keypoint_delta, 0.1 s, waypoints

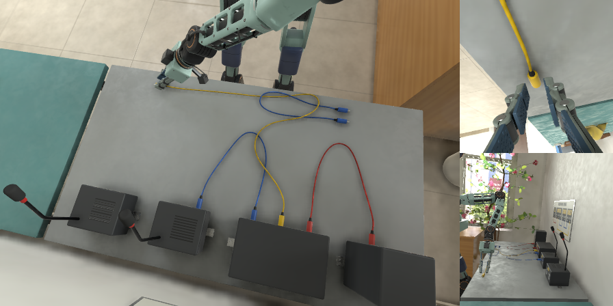R -284 722 476, -65 75 10, -15 0 -99, 25. Base. Camera 761, -6 96 28, 100 6 0

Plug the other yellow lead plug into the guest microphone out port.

R499507501501501498501500498 B500500500
